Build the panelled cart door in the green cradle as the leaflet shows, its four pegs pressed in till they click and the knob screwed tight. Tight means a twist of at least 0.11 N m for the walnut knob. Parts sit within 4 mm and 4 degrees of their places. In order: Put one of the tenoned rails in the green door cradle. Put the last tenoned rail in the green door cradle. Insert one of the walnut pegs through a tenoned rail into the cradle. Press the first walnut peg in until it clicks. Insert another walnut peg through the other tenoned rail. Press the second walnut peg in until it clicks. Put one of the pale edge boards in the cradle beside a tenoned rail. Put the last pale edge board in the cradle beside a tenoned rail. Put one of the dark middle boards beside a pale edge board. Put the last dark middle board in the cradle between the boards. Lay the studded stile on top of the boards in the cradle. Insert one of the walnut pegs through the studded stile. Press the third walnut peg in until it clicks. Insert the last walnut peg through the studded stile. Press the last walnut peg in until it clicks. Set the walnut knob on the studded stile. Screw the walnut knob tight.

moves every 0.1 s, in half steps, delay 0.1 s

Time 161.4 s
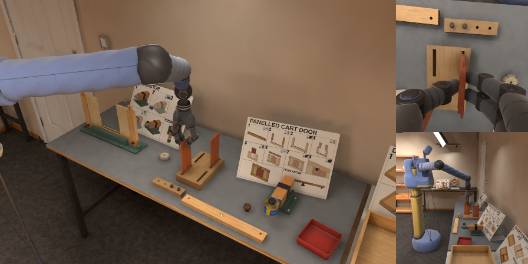C533 R482722573500600500416500554003t500487676i515512678m485512677e463590477

R455428509500486500500
R423436521500476500500e497470509
R394446529499468502500e495468524
R379452536499462502500e494472535
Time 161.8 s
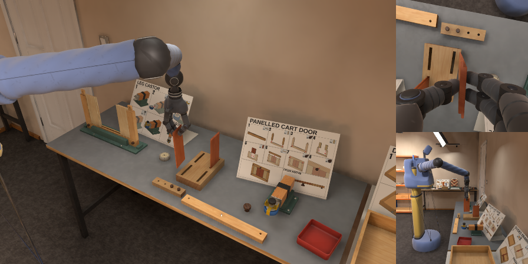C533 R470709576500600501410500543003t500487676i515512678m485512677e462584475

R378456538499460502500e492476544
R378462546499460502500e490476559
R381470556499460502500e487478575
R384480565499462502500e482482589
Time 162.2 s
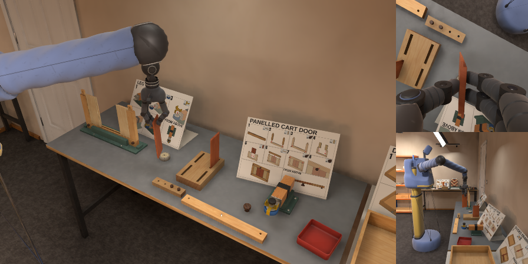C533 R445700585500600500401500515003t500487676i515512678m485512677e461577484

R386488573499462502500e479490598
R389494576499462502500e474494604
R392496578499462502500e468494605
R392496580501462502500e463496607
